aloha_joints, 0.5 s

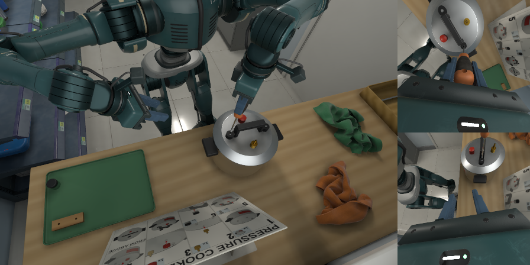R joints 112 81 -97 113 -43 79 -58, 366 -249 1128, -2 70 -71, 100 1 -1, 39. L joints 113 2 -91 70 -68 97 -80, 458 -50 1139, 0 0 -100, 51 -86 0, 33. Torso joints 408. Base. Camera 677 -347 1552, -41 31 -86, 51 86 7
[1.971, 0.040, -1.596, 1.230, -1.188, 1.693, -1.399, 0.30, 1.961, 1.422, -1.686, 1.965, -0.748, 1.380, -1.009, 0.36, 0.408, 0.000, 0.000, 0.000]

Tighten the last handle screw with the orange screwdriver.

[1.899, 0.038, -1.503, 1.230, -1.278, 1.753, -2.529, 0.00, 1.959, 1.421, -1.687, 1.964, -0.748, 1.379, -1.010, 0.36, 0.408, 0.000, 0.000, 0.000]
